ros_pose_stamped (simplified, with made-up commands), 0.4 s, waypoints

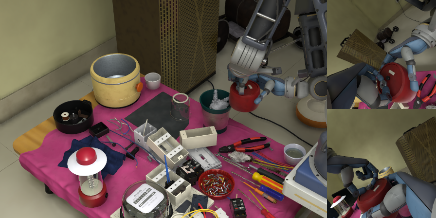R 574 -48 472, 32 94 -14, 95 -31 6, 81, tips 12 -10 103, 17 86 105, 3 85 106, -11 84 102. L 588 -29 486, 0 0 -100, -71 71 0, 9, tips 14 -22 91, 15 -50 92, 5 -38 53, -8 -37 47. Camera 26 912 1300, 52 -57 -63, -75 -66 -2
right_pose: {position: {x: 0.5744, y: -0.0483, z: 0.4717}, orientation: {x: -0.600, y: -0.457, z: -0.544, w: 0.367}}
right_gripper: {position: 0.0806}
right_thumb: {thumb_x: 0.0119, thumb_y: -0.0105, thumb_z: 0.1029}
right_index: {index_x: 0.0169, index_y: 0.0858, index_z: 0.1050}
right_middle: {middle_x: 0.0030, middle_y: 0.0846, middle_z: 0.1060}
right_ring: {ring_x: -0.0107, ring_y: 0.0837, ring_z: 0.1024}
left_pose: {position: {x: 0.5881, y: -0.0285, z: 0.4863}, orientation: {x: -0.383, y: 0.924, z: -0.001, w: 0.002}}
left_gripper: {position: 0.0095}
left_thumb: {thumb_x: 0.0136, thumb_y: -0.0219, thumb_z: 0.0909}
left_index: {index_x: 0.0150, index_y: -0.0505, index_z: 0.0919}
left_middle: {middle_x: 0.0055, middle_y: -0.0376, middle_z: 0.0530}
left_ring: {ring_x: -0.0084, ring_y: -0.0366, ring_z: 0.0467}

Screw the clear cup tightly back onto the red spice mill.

right_pose: {position: {x: 0.5744, y: -0.0482, z: 0.4723}, orientation: {x: -0.601, y: -0.457, z: -0.543, w: 0.368}}
right_gripper: {position: 0.0684}
right_thumb: {thumb_x: 0.0099, thumb_y: 0.0175, thumb_z: 0.1049}
right_index: {index_x: 0.0173, index_y: 0.0612, index_z: 0.1079}
right_middle: {middle_x: 0.0038, middle_y: 0.0722, middle_z: 0.1063}
right_ring: {ring_x: -0.0105, ring_y: 0.0755, ring_z: 0.1034}
left_pose: {position: {x: 0.5883, y: -0.0282, z: 0.4863}, orientation: {x: -0.383, y: 0.924, z: -0.001, w: 0.002}}
left_gripper: {position: 0.0253}
left_thumb: {thumb_x: 0.0133, thumb_y: -0.0137, thumb_z: 0.0909}
left_index: {index_x: 0.0136, index_y: -0.0648, index_z: 0.0918}
left_middle: {middle_x: 0.0055, middle_y: -0.0365, middle_z: 0.0594}
left_ring: {ring_x: -0.0084, ring_y: -0.0351, ring_z: 0.0502}
